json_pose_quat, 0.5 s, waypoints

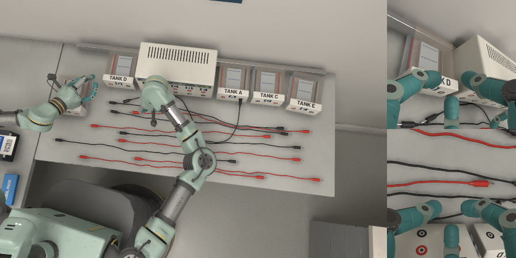R 575 -51 105, 2 22 -97, 15 96 23, 25, tips 0 -21 146, 18 10 147, -18 10 146. L 582 180 191, 88 -26 -41, 32 -33 89, 26, tips 0 21 147, 18 -11 147, -18 -11 146. Base. Camera 256 -332 1242, 24 7 -97, 29 -96 0
{"right": {"position": [0.575, -0.051, 0.105], "rotation": [0.003, 0.077, 0.991, 0.114], "gripper": 0.025, "thumb": [0.000, -0.021, 0.146], "index": [0.018, 0.010, 0.147], "middle": [-0.018, 0.010, 0.146]}, "left": {"position": [0.582, 0.180, 0.191], "rotation": [0.397, 0.724, 0.422, 0.374], "gripper": 0.026, "thumb": [0.000, 0.021, 0.147], "index": [0.018, -0.011, 0.147], "middle": [-0.018, -0.011, 0.146]}, "base": [0.000, 0.000, 0.000]}

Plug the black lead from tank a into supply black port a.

{"right": {"position": [0.550, -0.022, 0.095], "rotation": [-0.050, 0.190, 0.967, 0.161], "gripper": 0.026, "thumb": [0.000, -0.020, 0.147], "middle": [-0.018, 0.010, 0.147]}, "left": {"rotation": [0.397, 0.722, 0.423, 0.378], "index": [0.019, -0.011, 0.146], "middle": [-0.019, -0.011, 0.146]}}
